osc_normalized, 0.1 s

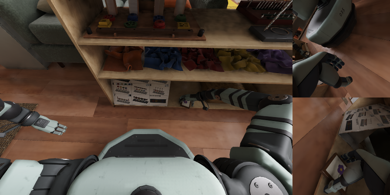R 501 -317 65, 4 -2 -100, 39 92 0, 81, tips 12 -11 103, 18 88 105, 4 90 105, -11 90 102. L 250 468 217, 5 17 -98, 26 95 18, 36, tips 13 -15 104, 17 -64 105, 3 -64 105, -11 -64 102. Base. Head 0 57. Camera 121 0 741, 54 0 -84, 0 -100 0

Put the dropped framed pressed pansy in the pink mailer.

[0.004, -0.002, -0.004, 0.007, 0.011, 0.000, -1.00, 0.000, 0.000, 0.000, 0.000, 0.000, 0.000, 0.000, 0.000, 0.000, 0.000, 0.000, 0.000, 0.000, 0.000, 0.000, 0.000, 0.000, 0.000, 0.10, 0.000, 0.000, 0.000, 0.000, 0.000, 0.000, 0.000, 0.000, 0.000, 0.000, 0.000, 0.000, 0.000, 0.000, 0.000, 0.000, 0.000]
